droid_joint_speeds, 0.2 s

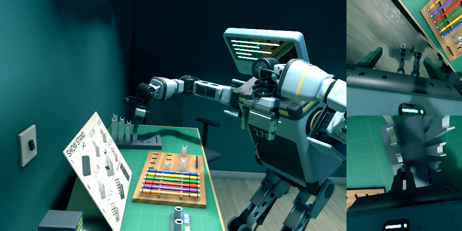R joints 132 77 -102 95 -97 80 -135, 517 -524 91, 19 -10 -98, -44 -90 1, 9. L joints 153 42 -88 115 122 -101 76, 398 169 289, 0 0 -100, 0 -100 0, 110. Torso joints 353. Base. Camera 1175 856 601, -52 -81 -27, -85 52 6

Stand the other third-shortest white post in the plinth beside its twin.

[-0.03, 0.00, -0.01, 0.00, -0.01, -0.04, 0.01, 1.00, 0.00, 0.00, 0.00, 0.00, 0.00, 0.00, 0.00, 0.00, 0.000, 0.000, 0.000, 0.00]
